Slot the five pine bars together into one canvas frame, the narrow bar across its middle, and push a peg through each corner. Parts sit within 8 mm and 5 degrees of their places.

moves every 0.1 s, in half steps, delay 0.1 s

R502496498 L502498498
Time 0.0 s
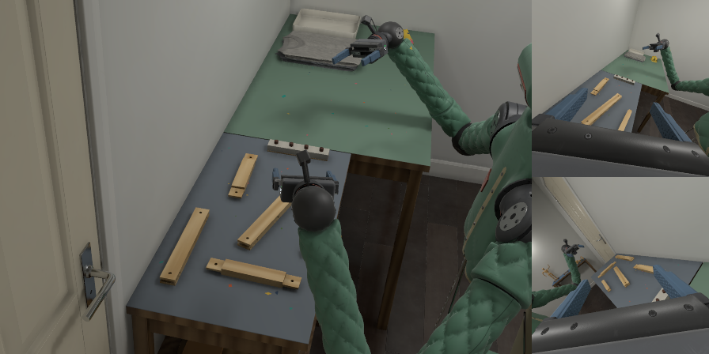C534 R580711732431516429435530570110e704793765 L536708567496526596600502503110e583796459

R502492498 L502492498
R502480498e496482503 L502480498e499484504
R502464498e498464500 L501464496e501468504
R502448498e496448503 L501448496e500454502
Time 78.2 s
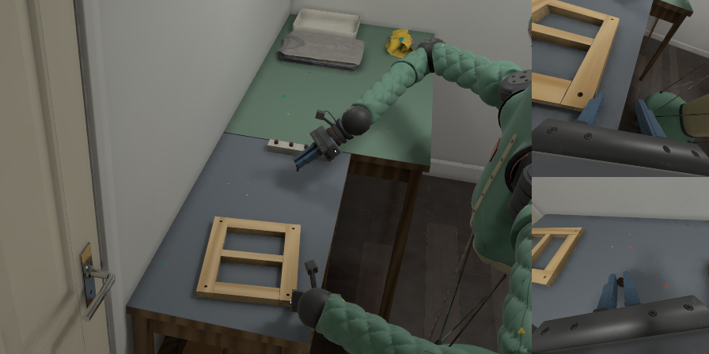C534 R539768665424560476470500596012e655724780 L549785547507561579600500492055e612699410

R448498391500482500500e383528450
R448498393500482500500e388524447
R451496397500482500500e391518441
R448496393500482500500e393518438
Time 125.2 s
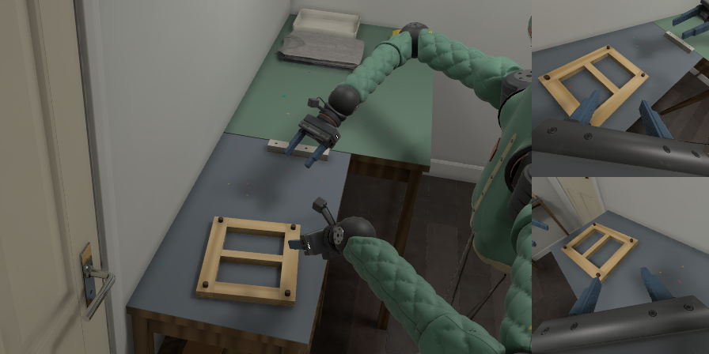C534 R539748644441559445432500573070e643708778 L542752561461561569587500549069e612696410

hold
hold
hold
hold
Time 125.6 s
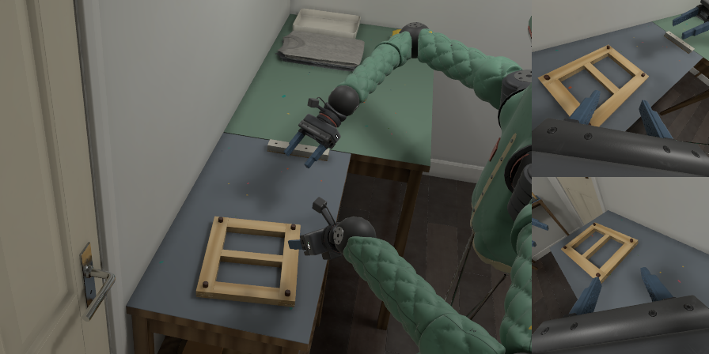C534 R539748644441559445432500573070e643708778 L542752561461561569587500549069e612696410

done
